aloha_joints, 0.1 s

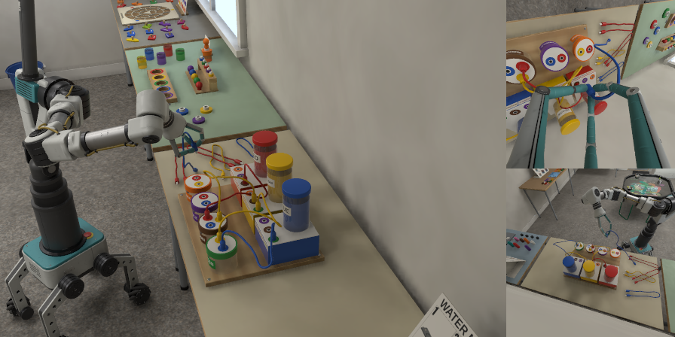R joints 93 139 -69 80 -49 91 111, 190 -702 305, 61 17 -77, 73 25 64, 12, tips 0 -13 197, 10 5 197, -10 7 197. Torso joints 201. Base. Camera -836 -1927 1224, 61 58 -54, 67 -74 -3
[1.629, 2.418, -1.210, 1.397, -0.862, 1.597, 1.936, 0.07, 0.000, -0.013, 0.197, 0.010, 0.005, 0.197, -0.010, 0.007, 0.197, 0.201, 0.000, 0.000, 0.000]

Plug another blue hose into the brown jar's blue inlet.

[1.633, 2.417, -1.305, 1.243, -0.894, 1.638, 1.806, 0.13, 0.000, 0.008, 0.188, -0.019, -0.011, 0.182, 0.019, -0.011, 0.183, 0.201, 0.000, 0.000, 0.000]
